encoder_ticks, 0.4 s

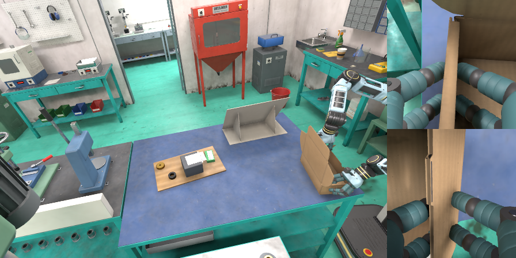R joints 115 28 -117 97 -74 81 -32, 479 -134 107, 1 -15 -99, 6 -99 15, 0, tips 19 -8 128, 19 6 127, -19 4 126, -19 -9 129. L joints 108 22 -131 120 -144 70 33, 511 85 34, 75 4 -66, 6 -100 0, 4, tips 18 10 127, 19 -10 129, -19 -11 129, -19 8 127. Torso joints 672. Base. Camera 1070 717 936, 9 -81 -58, -99 -2 -13
3361,2370,720,3148,1208,2975,1684,0,19,-8,128,19,6,127,-19,4,126,-19,-9,129,3277,2303,561,3416,406,2846,2420,4,18,10,127,19,-10,129,-19,-11,129,-19,8,127,672,0,0,2048

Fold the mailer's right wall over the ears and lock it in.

3360,2346,722,3141,1209,2983,1693,0,19,3,123,19,-13,116,-19,-11,118,-19,17,112,3258,2296,539,3418,346,2872,2457,0,18,-1,122,19,12,116,-19,11,116,-19,-11,116,671,0,0,2048
